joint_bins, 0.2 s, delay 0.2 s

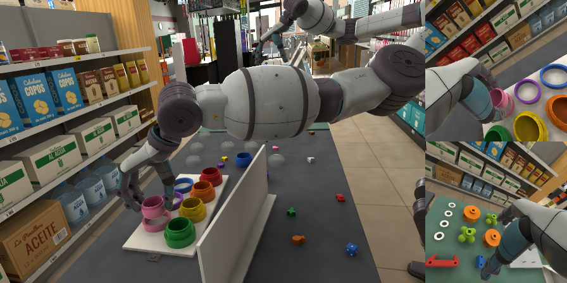R joints 104 22 -67 102 47 -98 67, 763 58 272, 0 0 -100, 100 0 0, 119, tips 21 -14 152, 30 130 154, 6 130 155. L joints 64 63 -3 38 62 -62 -27, 643 985 65, -1 0 -100, -94 -35 1, 50, tips 21 -21 153, 30 -91 155, 5 -91 154. Torso joints 465. Base. Camera 179 1320 402, 58 -73 -35, -80 -58 -12

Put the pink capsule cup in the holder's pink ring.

128 128 128 128 128 128 128 255 128 128 128 128 128 128 128 128 128 126 128 129 127 129 130 127 73 127 131 128 128 127 128 128 128 128 128 128 128 128
